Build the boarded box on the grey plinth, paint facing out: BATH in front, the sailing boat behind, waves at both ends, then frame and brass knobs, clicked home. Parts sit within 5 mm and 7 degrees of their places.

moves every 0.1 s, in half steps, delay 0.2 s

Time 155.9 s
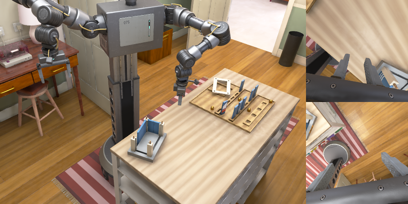C537 R395677523500600500410500456110e357592569 L551747574500600499487499401035e600647599

L597506569502474501500e569496597
L595506568503476499500e564490603
L596506566501476498500e558490609
L597508569500474500500
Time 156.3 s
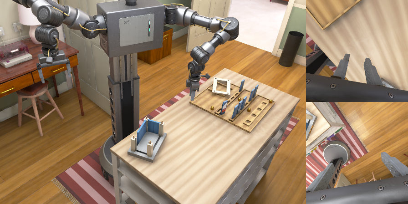C537 R396677523500600500410500456110e357592569 L573748590500600499507499400035e617648618

L597506569500474500500
L595508568500476500500
L596506566500476500500e528512623
L595506568501474498500
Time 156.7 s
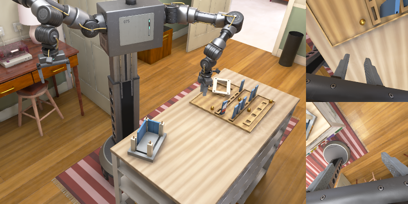C537 R395677523500600500410500456110e357591569 L592749603500600500524500403035e627647641

L597506569501474498500
L596504566500476500500
L598506567500476500500
L598506567501474498500
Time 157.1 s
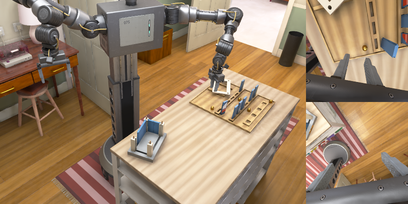C537 R396677523500600500410500456110e357592570 L612750617500600500541500409035e631649665

L595506568501474498500
L595506568500476500500
L597506569500476500500
L598506567501476498500
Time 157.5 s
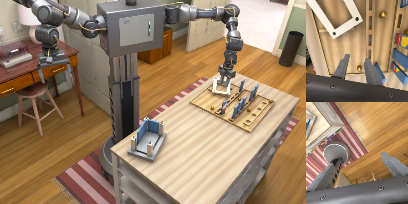C537 R396677523500600500410500456110e357592569 L629750629500600500554500416035e631650682

L596506566501478498500
L595506565501480498500
L593506564500484500500
L588506561500490500500
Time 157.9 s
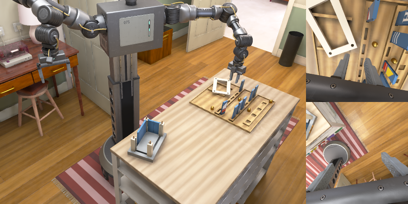C537 R396677523500600500410500456110e357592569 L651751644500600500569500427035e629652691

L569506549
L549504532501498498500
L524502515
hold
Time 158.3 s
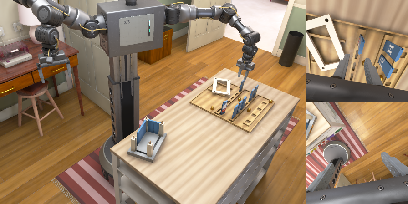C537 R396677523500600500410500456110e357592569 L667752655499600500574500433035e629653692

L500502500
hold
hold
hold
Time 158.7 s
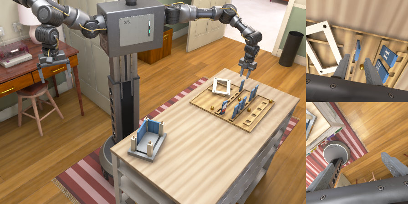C537 R396677523500600500410500456110e357592569 L671752658500600500574500433035e629653691

L500516500
L500532500
L500550500
L500556500
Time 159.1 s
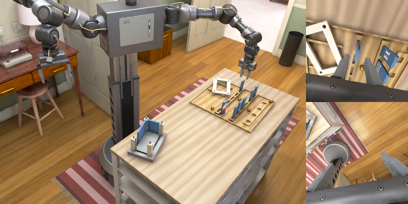C537 R396677523500600500410500456110e357592569 L671754658500600500574500433035e629653690

L500550500
L500540500
L500524500
hold
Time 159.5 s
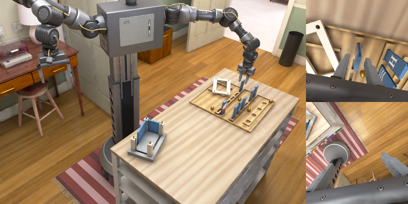C537 R396677523500600500410500456110e357592569 L671763658500600500574501433035e630657686

hold
L500500500498500499465
hold
hold
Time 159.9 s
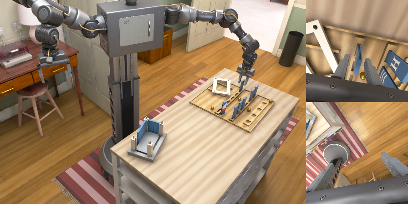C537 R396677523500600500410500456110e357592569 L671766658500600500574500433035e630658685

hold
hold
hold
hold
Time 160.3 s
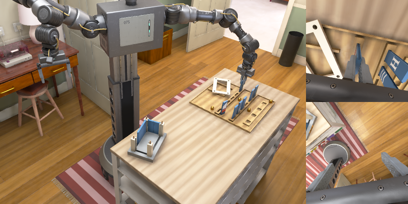C537 R396677523500600500410500456110e357592569 L671765658500600499574500433009e630658685

hold
L500482500
L498458499
L489430490
L478414477
L463418463502502501500
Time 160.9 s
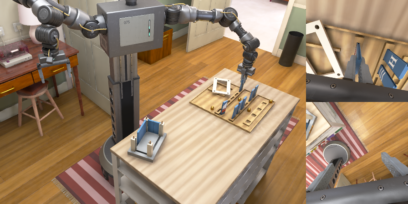C537 R396677523500600500410500456110e357592569 L671763658500600500575500433008e629656687

L452434450502504501500e499474511
L449452442502510501500
L448466439500516500500
L447478441500522500500
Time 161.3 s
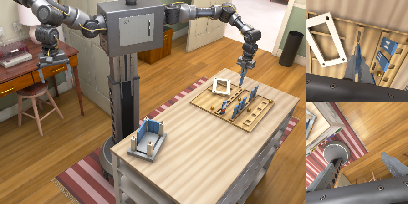C537 R395677523500600500410500456110e357591569 L666747653501600500574499433008e628651693

L446484443500526500500
L446488443499530502500
L446490440499534502500
L444492439501538503500e508486459
